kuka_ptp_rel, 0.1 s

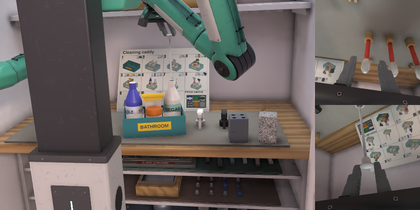R joints 20 18 -44 131 -11 -113 58, 496 -142 1171, 63 -22 -74, 32 95 0, 24. L joints -3 18 -17 109 9 -76 19, 504 232 944, 43 -3 -90, 6 100 -1, 40. Torso joints 908. Base. Camera -858 -316 1287, 95 16 -28, 15 -99 -5

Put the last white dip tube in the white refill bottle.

R: PTP_REL {A1 -0.52, A2 0.20, A3 -0.14, A4 -0.34, A5 -0.24, A6 0.80, A7 0.29}
R: GRIP(21.5)
